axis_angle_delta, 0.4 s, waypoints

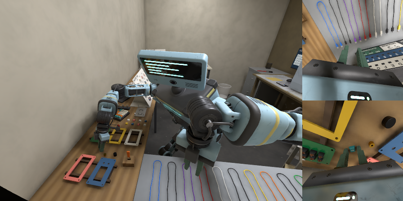R 636 -112 18, 26 1 -97, -4 100 0, 27. L 434 383 252, -1 0 -100, -34 94 0, 26. Base. Camera 696 556 645, -47 -75 -46, -84 54 -1

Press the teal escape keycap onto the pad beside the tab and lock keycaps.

right position: 0.0 0.0 -0.4; gripper: 0.0
left position: 0.0 0.0 0.0
base: 0.0 0.0 0.0
